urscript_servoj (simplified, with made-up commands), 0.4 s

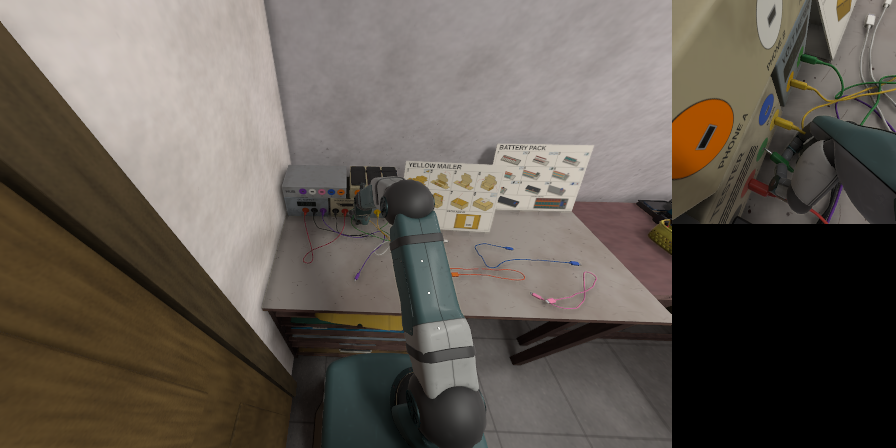R joints -10 54 82 23 119, 730 137 24, 47 61 -64, -2 -71 -70, 0, tips 19 36 106, 19 56 108, 7 45 63. Torso joints 625. Base. Camera 19 176 757, 68 3 -74, 4 -100 0
servoj([-0.1697, 0.9415, 1.4240, 0.4041, 2.0792])
rq_move(255)
set_thumb([0.019, 0.036, 0.106])
set_index([0.019, 0.056, 0.108])
set_middle([0.007, 0.045, 0.063])
set_torso([0.625])
set_base([0.000, 0.000, 0.0000])

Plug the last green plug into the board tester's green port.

servoj([-0.1583, 0.9329, 1.4186, 0.4184, 2.0721])
rq_move(254)
set_thumb([0.020, 0.054, 0.095])
set_index([0.023, 0.038, 0.096])
set_base([0.000, 0.000, 0.0002])
